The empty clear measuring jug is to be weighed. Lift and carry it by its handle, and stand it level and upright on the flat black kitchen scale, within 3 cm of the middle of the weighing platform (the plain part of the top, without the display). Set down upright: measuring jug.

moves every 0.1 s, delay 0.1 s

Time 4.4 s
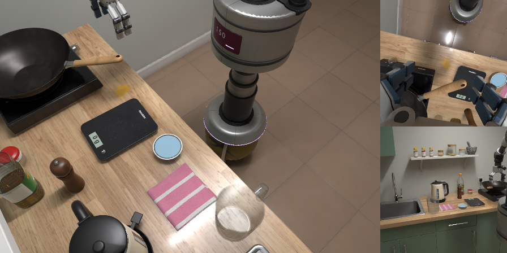C557 R443652443500600500563500423120e508548472

hold
R503500497
R509500492500500500495
R519501483
R530502474500500500494
R537502467
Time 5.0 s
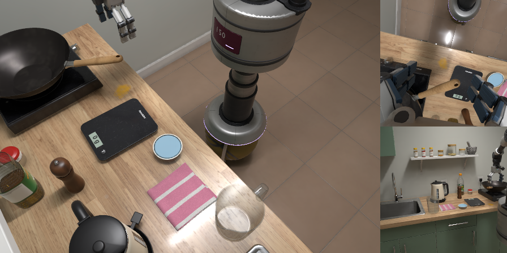C557 R448653438500600500563500423114e511547471

R540502463500500500496
R541503463499500501500
R541503463497500502496
R541503464496500503500
R541503463496500504495
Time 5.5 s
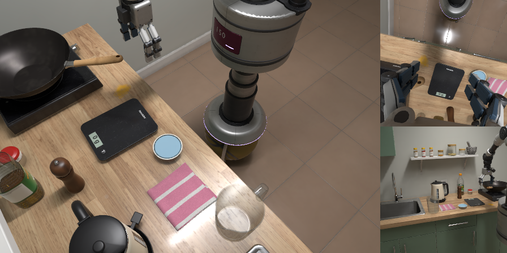C557 R469654419497600498563500423105e521543464

R540503463496500505500
R540502462495500505495
R540502463494500505500
R541503464494500505496
R541504463495500506500
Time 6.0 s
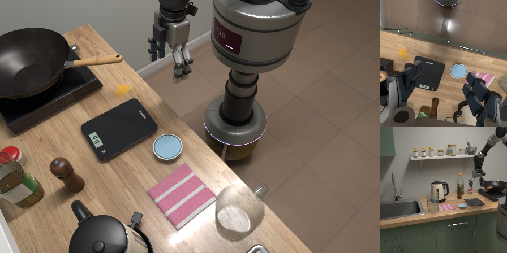C557 R490656400487599490563500422097e533540458

R540503462495500506496
R540504462494499506500
R540504463494499506496
R541504463494500506500
R540504462494500506496
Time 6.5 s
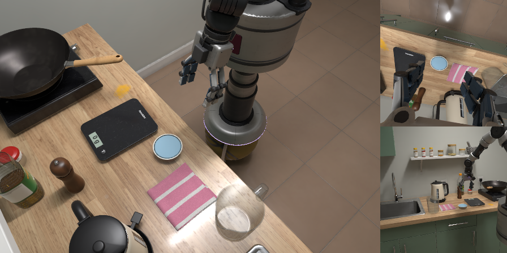C557 R511658380476595481563501423088e545541450

R540504462494500506500
R539504463494500505496
R540505462494500505500
R540505462494500506500
R540506462495500506500
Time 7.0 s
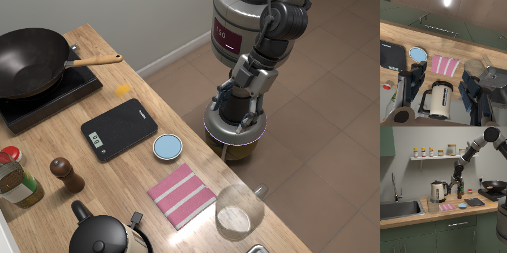C557 R532660360466590473563500422081e556547440

R539506462495500505500
R538507462495500505500
R538508462495500505500
R536509464496500504500
R531511467496499503500
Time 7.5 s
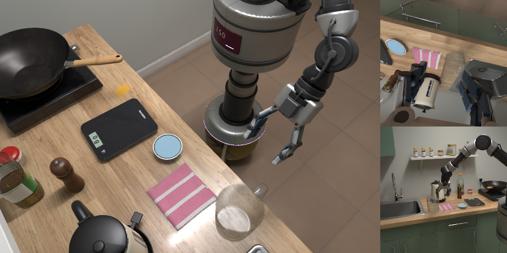C557 R552663340457584466563501422081e569559428

R521511476497499502500
R511510485498500502500
R504506492
hold
hold
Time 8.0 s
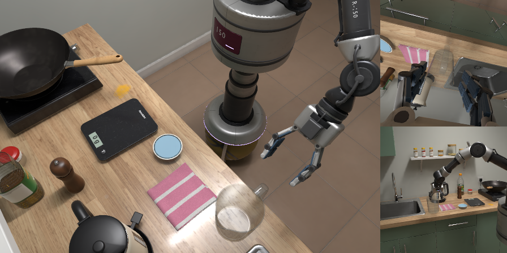C557 R560668331454581463563500422081e576570421

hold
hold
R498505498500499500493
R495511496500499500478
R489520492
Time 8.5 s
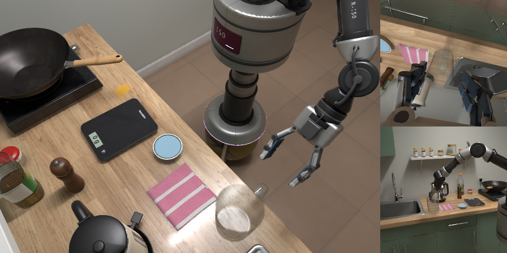C557 R559669330454581463563500423079e576570420

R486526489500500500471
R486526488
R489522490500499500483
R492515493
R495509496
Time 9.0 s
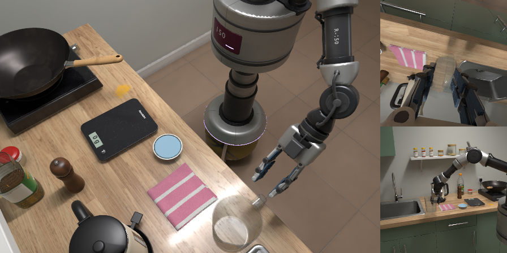C557 R553681325455581463564500423044e573580415

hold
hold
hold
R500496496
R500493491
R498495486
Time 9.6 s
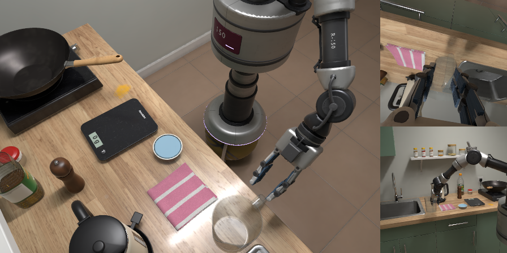C557 R552681323455581462564500423044e572582414

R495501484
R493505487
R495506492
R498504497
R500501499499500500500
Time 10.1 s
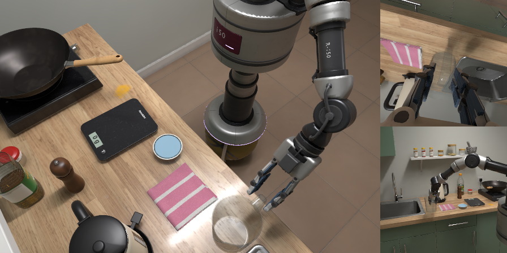C557 R550682317455581463564500423044e571588411

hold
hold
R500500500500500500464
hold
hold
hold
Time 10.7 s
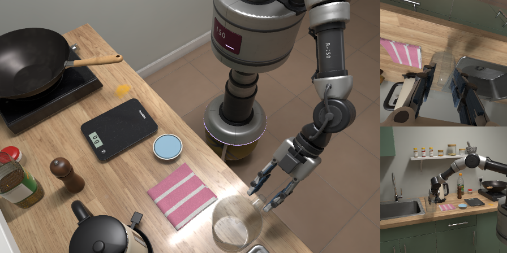C557 R549683317455581462564500423040e571588411

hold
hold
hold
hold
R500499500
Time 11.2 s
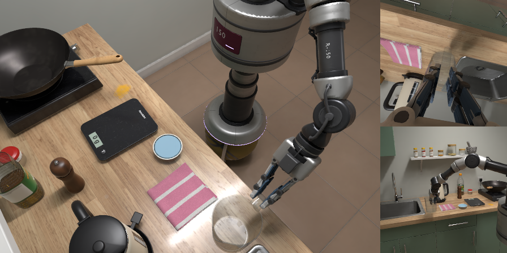C557 R549683317455581462564500423022e571588411

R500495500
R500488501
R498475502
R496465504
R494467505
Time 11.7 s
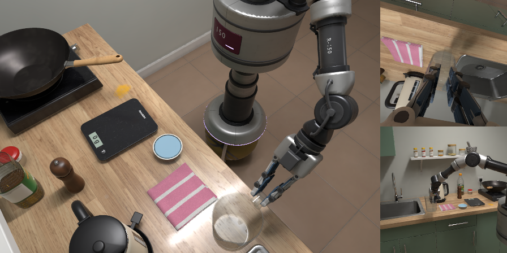C557 R549678318455581462564500423022e570585412

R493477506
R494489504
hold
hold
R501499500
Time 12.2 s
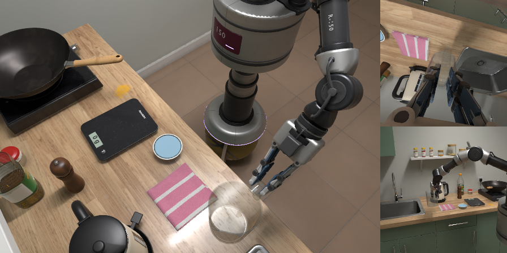C557 R547668320455581463564500423022e569577416

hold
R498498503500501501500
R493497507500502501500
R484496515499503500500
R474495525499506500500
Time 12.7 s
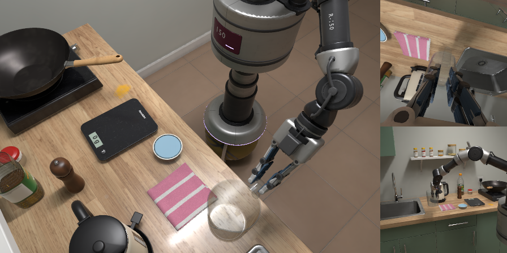C557 R546667321454581463563501422022e568576416

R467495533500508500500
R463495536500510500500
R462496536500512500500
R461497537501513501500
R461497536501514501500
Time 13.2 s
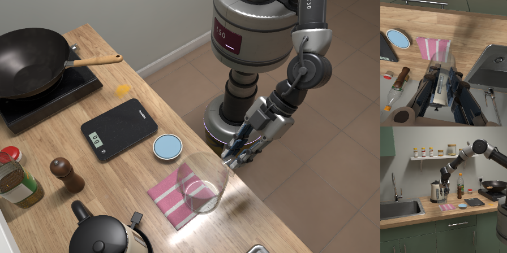C557 R529665337450581470551499414022e561564423

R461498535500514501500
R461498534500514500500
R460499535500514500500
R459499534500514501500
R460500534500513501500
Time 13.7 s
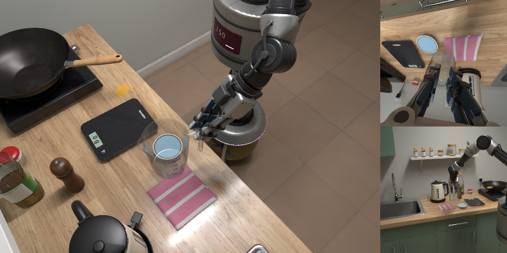C557 R509664356444581483528499404022e552558428

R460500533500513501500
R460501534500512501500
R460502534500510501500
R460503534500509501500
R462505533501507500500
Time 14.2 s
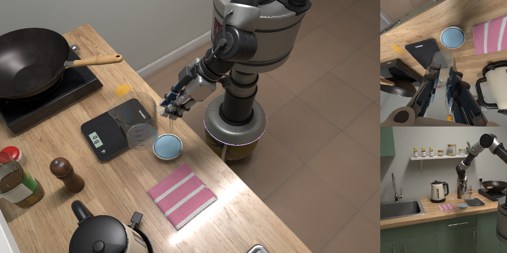C557 R488665374441581496507499400022e542555433

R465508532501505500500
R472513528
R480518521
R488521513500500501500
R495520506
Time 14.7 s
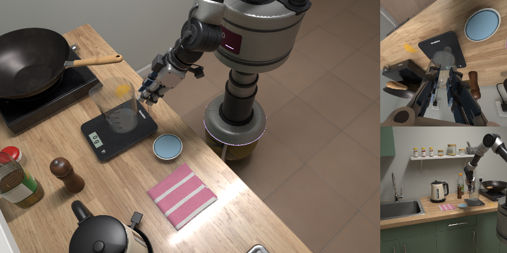C557 R471671389442581500499500400022e532556436

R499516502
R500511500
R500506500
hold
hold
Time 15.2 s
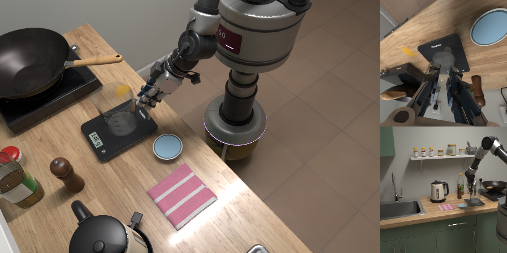C557 R470678391441581501499500400022e530560433

R500501500500500499516
hold
hold
hold
hold
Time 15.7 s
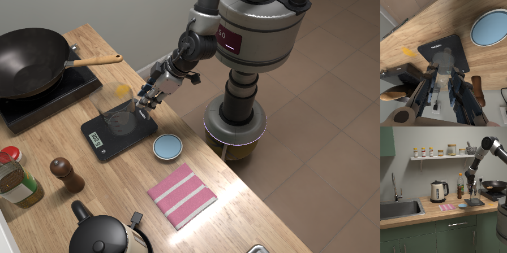C557 R470678391441581501499500400034e530560433

hold
R501499500500500500510
R503496500
R506492500500500500520
R511483500
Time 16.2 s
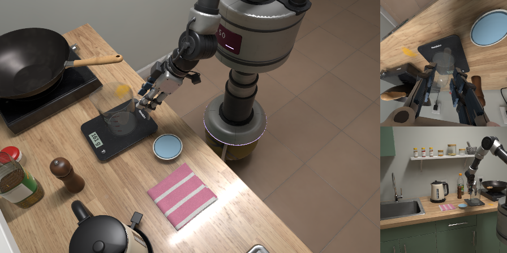C557 R470678391441581500499500400042e530560434

R517475500500500500523
R521466500
R522462500500500500515
R521461500
R519463500
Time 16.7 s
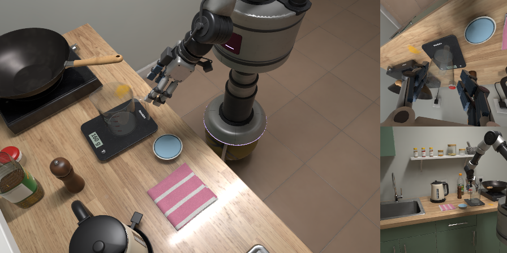C557 R479664391441581500499499400075e538550440

R514472500
R508482500
R503492500
hold
R500500500
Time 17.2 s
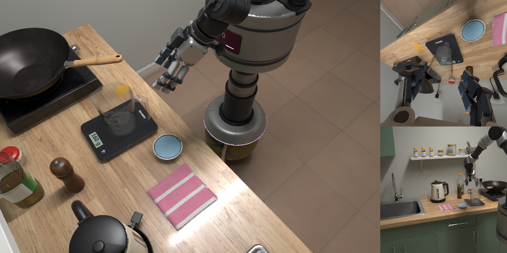C557 R485651391441581500499500400080e544543447

hold
hold
hold
hold
hold
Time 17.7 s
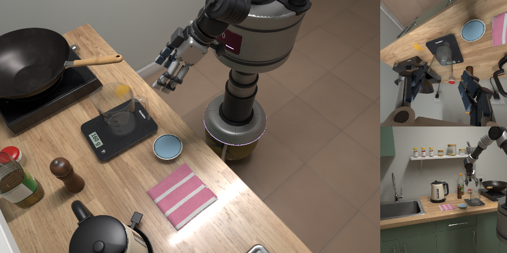C557 R485651391441581500499500400080e544543447

hold
hold
hold
hold
hold
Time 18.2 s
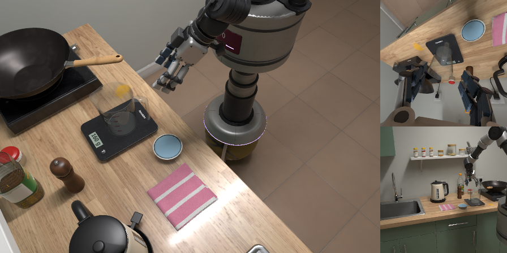C557 R485651391441581500499500400080e544543447

done
